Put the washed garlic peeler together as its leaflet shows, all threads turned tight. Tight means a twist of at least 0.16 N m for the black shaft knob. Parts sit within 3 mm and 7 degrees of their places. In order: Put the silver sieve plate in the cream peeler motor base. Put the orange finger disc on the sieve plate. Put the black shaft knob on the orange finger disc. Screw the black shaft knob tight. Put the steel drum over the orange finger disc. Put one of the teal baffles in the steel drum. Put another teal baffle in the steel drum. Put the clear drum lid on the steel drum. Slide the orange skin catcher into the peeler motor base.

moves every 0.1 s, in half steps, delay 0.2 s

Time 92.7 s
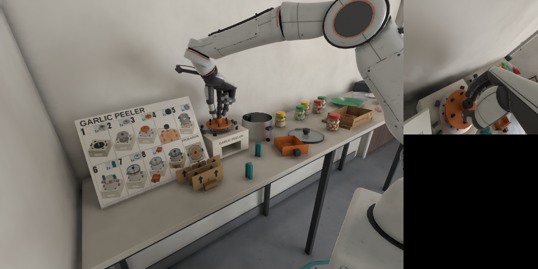C525 R512573458501600498551501586034t521539677i534594678m509595678r486558587l469557578e580495365

R504498499501418504500r500500503
R506498499501426504500r500500503l500500502
R504496501501436504500r500500503l500501502
R504494501501448504500
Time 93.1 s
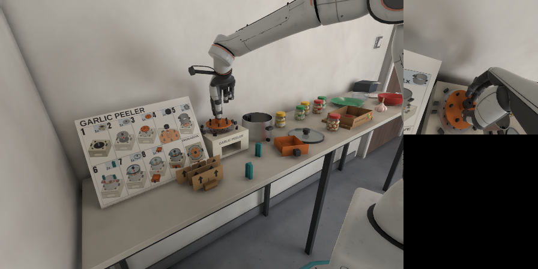C525 R512573457502600499490501600034t521539677i534594678m509594678r486557591l470554582e594487358

R504496501501454504500
R504498501500454502500
R504498501500454502500
R504498499500454502500
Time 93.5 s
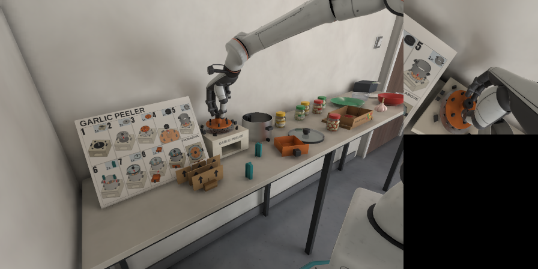C525 R512573458501600499450501586034t521539677i534594678m509594678r486557594l470555584e600485357

R504498501500454502500
R502498501499452502500
R502498501499450502500
R502498500499446502500
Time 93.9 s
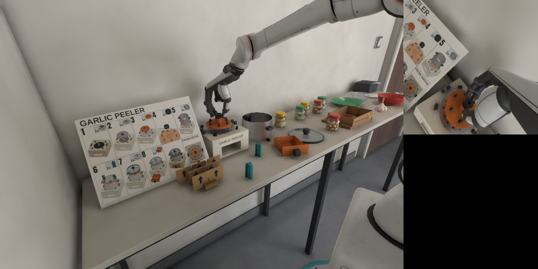C525 R512573458501600501423501564034t521539677i534594678m509594678r486557594l470555584e601485360

R502498500499444502500
R502500501499440502500
R502500501498430500500
R502500500498424500500
